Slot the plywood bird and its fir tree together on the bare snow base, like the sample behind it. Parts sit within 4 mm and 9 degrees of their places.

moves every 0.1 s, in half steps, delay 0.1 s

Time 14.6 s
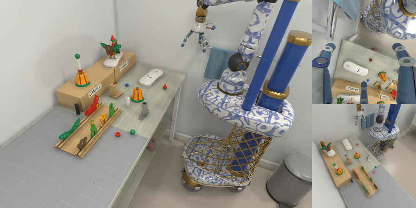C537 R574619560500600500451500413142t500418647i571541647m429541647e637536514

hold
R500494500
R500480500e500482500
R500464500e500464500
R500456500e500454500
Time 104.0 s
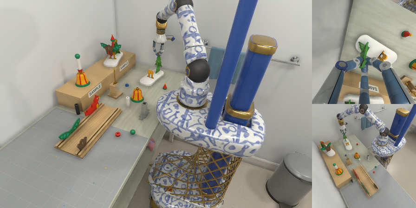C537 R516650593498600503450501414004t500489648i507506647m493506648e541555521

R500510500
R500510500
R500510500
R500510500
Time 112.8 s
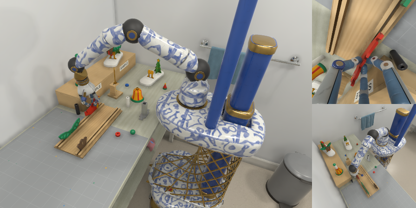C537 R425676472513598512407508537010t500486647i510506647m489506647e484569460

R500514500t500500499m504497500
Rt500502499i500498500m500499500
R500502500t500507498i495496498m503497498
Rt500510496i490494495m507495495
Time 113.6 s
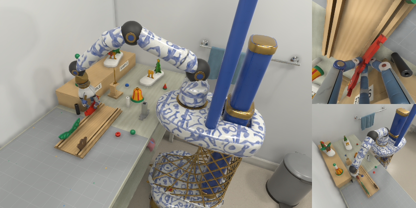C537 R425679472513598512407508537003t500487647i505505646m493505646e483571460

R500486500
R502470501
R505444503
R510422507500502500500
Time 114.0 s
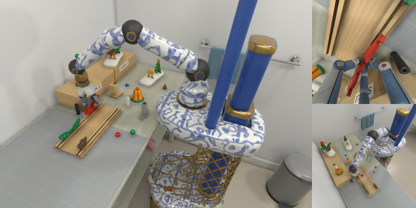C537 R426676472513598512407508537003t500487647i505505646m493505646e484569460

R524408514500504500500
R541404525
R556414538500504500500
R569426548
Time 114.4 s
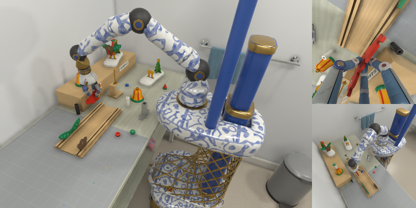C537 R430658475512599512408507538003t500487647i505505646m493505646e493557461

R577442557499504497500
R582454565499504497500
R583466570501504498500
R584474573501504498500
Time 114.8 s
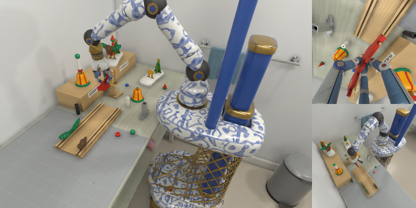C537 R444646484513599511409507540003t500487647i505505646m493505646e507543465

R581480576499506497500
R579484580
R577488583501504498500
R576490585501504498500
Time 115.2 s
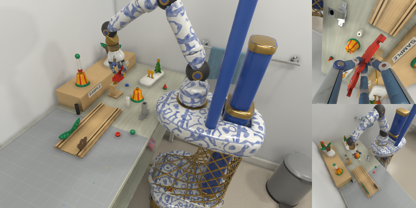C537 R463641502513599510410508543003t500487647i505505646m493505646e518536470

R572490587501504498500
R568490589501504498500
R563488593500504500500
R559490595500504500500
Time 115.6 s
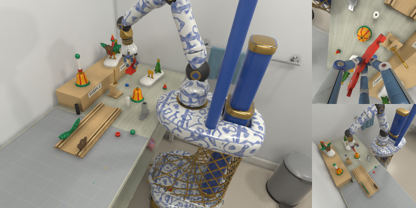C537 R477639518514599510411508546003t500487647i505505646m493505646e525534475

R555492597501504498500
R552494598501504498500
R550500598501504498500
R547506602503504499500
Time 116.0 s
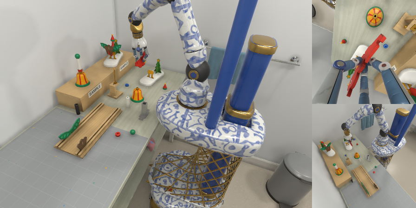C537 R490637541514599509413508549003t500487647i505505646m493505646e527535482

R545514602502504501500
R538524598500504500500
R530544585
R522560568503502499500
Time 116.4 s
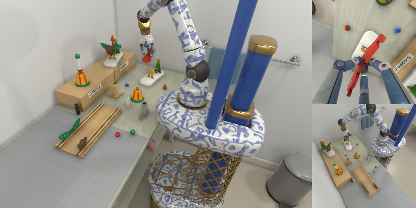C537 R500640563515599509414508551003t500487647i505505646m493505646e524541495

R512564539
R504556515
R499540502
R500526500
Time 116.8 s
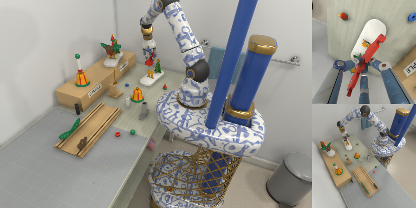C537 R503653573515598509415508552003t500487647i505505646m493505646e521549504

R500512500
hold
R498500499
hold
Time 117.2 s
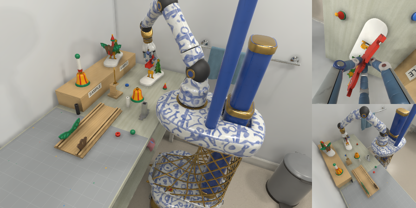C537 R503656573515598509415508552003t500487647i505505646m493505646e520550505

Ri492491494
hold
hold
R500502500i490493493
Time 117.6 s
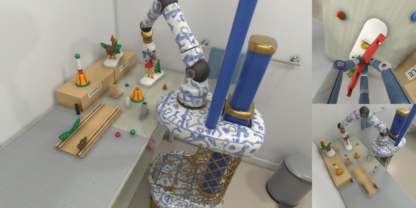C537 R502656573515598510415508552003t500487647i506504646m493505646e520550505

R500506500
R501508498
R503510499500498500500
R503510499
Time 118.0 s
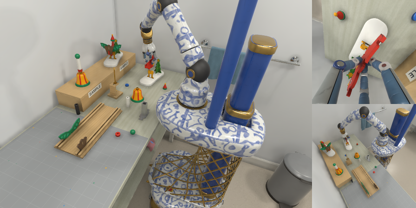C537 R502657573515598510415508552003t500487647i505505646m493505646e520551505

R500510500
R500510500
R500510500500498500500
R501510498
